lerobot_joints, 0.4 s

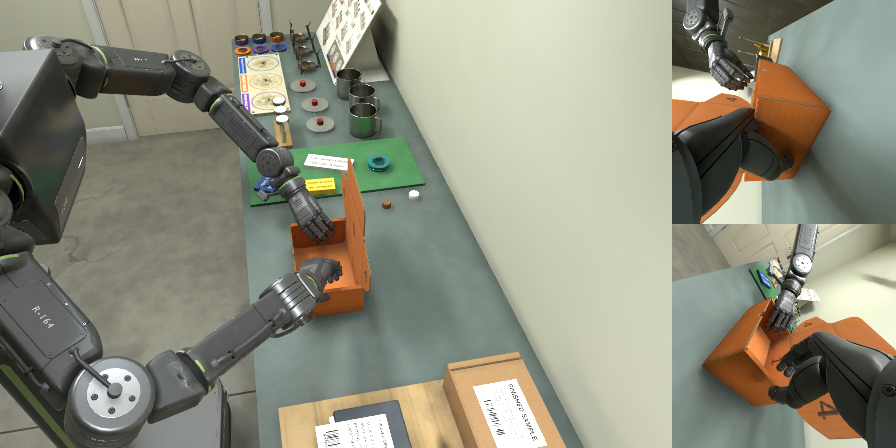R joints 54 49 -76 95 97 -27 -67, 542 -111 98, 42 19 -89, 8 97 24, 21, tips 12 23 104, 17 56 105, 3 56 105, -11 57 103, -23 59 92. L joints 58 43 -93 86 101 -10 -80, 556 103 27, 56 -12 -82, -3 99 -16, 4, tips 10 -33 102, 19 -48 104, 3 -50 105, -11 -52 102, -24 -54 92. Torso joints 831. Base. Camera 493 -759 889, 8 72 -69, 99 -13 -2
{"right_j1.pos": 54.1, "right_j2.pos": 48.9, "right_j3.pos": -76.0, "right_j4.pos": 94.7, "right_j5.pos": 97.3, "right_j6.pos": -27.4, "right_j7.pos": -66.9, "right_grip.pos": 26, "right_thumb_x.pos": 12.5, "right_thumb_y.pos": 22.5, "right_thumb_z.pos": 104.2, "right_index_x.pos": 17.1, "right_index_y.pos": 55.8, "right_index_z.pos": 105.1, "right_middle_x.pos": 3.0, "right_middle_y.pos": 56.2, "right_middle_z.pos": 104.8, "right_ring_x.pos": -10.7, "right_ring_y.pos": 57.5, "right_ring_z.pos": 102.5, "right_little_x.pos": -23.2, "right_little_y.pos": 59.1, "right_little_z.pos": 91.8, "left_j1.pos": 57.8, "left_j2.pos": 42.9, "left_j3.pos": -92.9, "left_j4.pos": 85.8, "left_j5.pos": 101.1, "left_j6.pos": -10.3, "left_j7.pos": -79.5, "left_grip.pos": 5, "left_thumb_x.pos": 10.1, "left_thumb_y.pos": -32.7, "left_thumb_z.pos": 102.3, "left_index_x.pos": 18.7, "left_index_y.pos": -48.2, "left_index_z.pos": 104.2, "left_middle_x.pos": 2.8, "left_middle_y.pos": -50.0, "left_middle_z.pos": 104.5, "left_ring_x.pos": -10.7, "left_ring_y.pos": -51.9, "left_ring_z.pos": 102.0, "left_little_x.pos": -23.9, "left_little_y.pos": -53.8, "left_little_z.pos": 92.0, "t1.pos": 831.0, "forward.pos": 0.0, "left.pos": 0.0, "turn_left.pos": 0.0}

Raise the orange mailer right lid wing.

{"right_j1.pos": 55.9, "right_j2.pos": 46.7, "right_j3.pos": -65.8, "right_j4.pos": 74.4, "right_j5.pos": 119.8, "right_j6.pos": -48.1, "right_j7.pos": -75.9, "right_grip.pos": 26, "right_thumb_x.pos": 12.5, "right_thumb_y.pos": 22.8, "right_thumb_z.pos": 104.0, "right_index_x.pos": 17.6, "right_index_y.pos": 56.4, "right_index_z.pos": 105.1, "right_middle_x.pos": 3.0, "right_middle_y.pos": 55.6, "right_middle_z.pos": 104.7, "right_ring_x.pos": -10.6, "right_ring_y.pos": 56.9, "right_ring_z.pos": 102.5, "right_little_x.pos": -23.2, "right_little_y.pos": 59.1, "right_little_z.pos": 91.8, "left_j1.pos": 56.0, "left_j2.pos": 42.2, "left_j3.pos": -92.0, "left_j4.pos": 84.6, "left_j5.pos": 101.3, "left_j6.pos": -9.4, "left_j7.pos": -82.0, "left_grip.pos": 0, "left_thumb_x.pos": 15.6, "left_thumb_y.pos": -54.7, "left_thumb_z.pos": 91.8, "left_index_x.pos": 17.1, "left_index_y.pos": -37.0, "left_index_z.pos": 99.6, "left_middle_x.pos": 3.3, "left_middle_y.pos": -43.2, "left_middle_z.pos": 101.6, "left_ring_x.pos": -10.4, "left_ring_y.pos": -49.4, "left_ring_z.pos": 101.0, "left_little_x.pos": -22.8, "left_little_y.pos": -50.3, "left_little_z.pos": 91.3, "t1.pos": 830.3, "forward.pos": 0.1, "left.pos": -0.1, "turn_left.pos": 0.0}
